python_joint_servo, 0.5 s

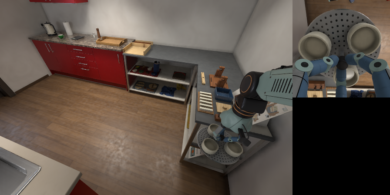R joints 16 -5 123 2 58 -62, 322 -91 275, -1 0 -100, 70 71 0, 13, tips 0 -13 145, 14 8 146, -12 7 145. Torso joints 311. Base. Camera 51 211 720, 75 2 -66, 3 -100 0
arm.servo_j([0.279, -0.083, 2.144, 0.030, 1.005, -1.084])
arm.gripper.move(0.013)
arm.move_thumb(0.000, -0.013, 0.145)
arm.move_index(0.014, 0.008, 0.146)
arm.move_middle(-0.012, 0.007, 0.145)
torso.move(0.311)
base.move(0.000, 0.000, 0.000)

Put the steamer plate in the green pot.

arm.servo_j([0.279, -0.085, 2.143, 0.031, 1.008, -1.085])
arm.gripper.move(0.000)
arm.move_thumb(0.002, 0.007, 0.133)
arm.move_index(-0.011, -0.011, 0.126)
arm.move_middle(0.006, -0.003, 0.134)
base.move(0.153, 0.040, 0.193)
